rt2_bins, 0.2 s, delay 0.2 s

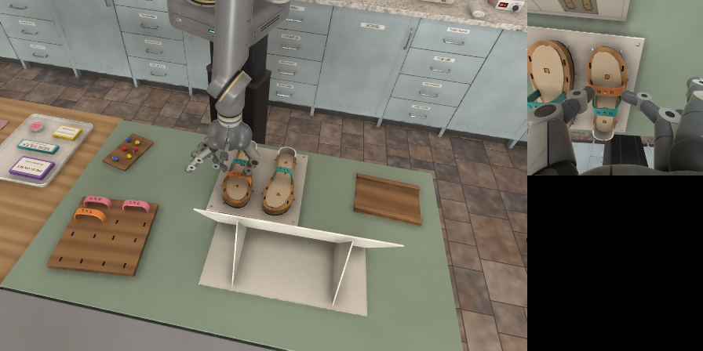R 360 274 110, 0 0 -100, 38 -93 0, 41, tips 0 -45 176, 30 114 166, 0 20 172, -30 114 166. Base. Camera 919 664 847, -59 -30 -75, -51 86 6

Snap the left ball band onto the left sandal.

0 158 102 129 129 127 129 109 128 128 128 128 128 128 128 128 128 128 129 128 128 128 128
